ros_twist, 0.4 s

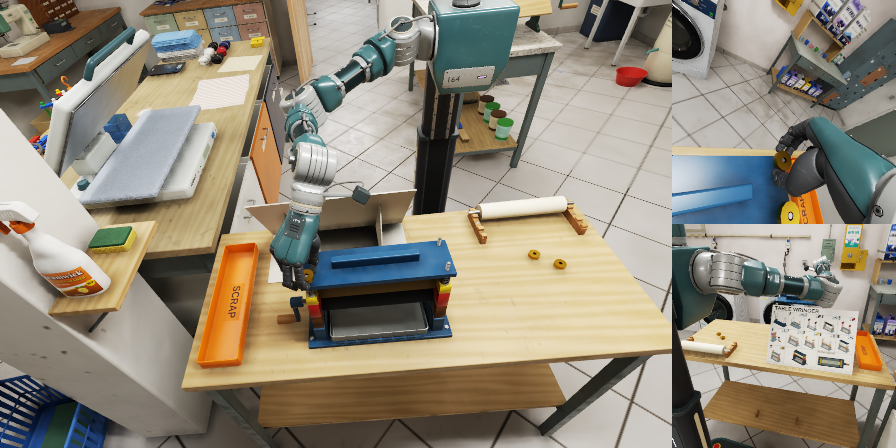R 686 -404 1079, 3 -1 -100, 90 -42 3, 24, tips 15 27 124, 24 65 125, 6 66 125, -10 40 63, -21 39 57. Base. Camera 1090 -277 1630, -70 -10 -71, -4 99 -10

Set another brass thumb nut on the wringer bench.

twist: {linear: {x: -0.002, y: 0.006, z: 0.088}, angular: {x: 0.00, y: 0.00, z: 0.00}}
gripper: {position: 0.009}
thumb: {thumb_x: 0.000, thumb_y: 0.000, thumb_z: 0.000}
index: {index_x: 0.000, index_y: 0.000, index_z: 0.000}
middle: {middle_x: 0.000, middle_y: 0.000, middle_z: 0.000}
ring: {ring_x: 0.000, ring_y: 0.002, ring_z: -0.004}
little: {little_x: -0.001, little_y: 0.004, little_z: -0.007}
cmd_vel: {linear: {x: 0.000, y: 0.000}, angular: {z: 0.000}}
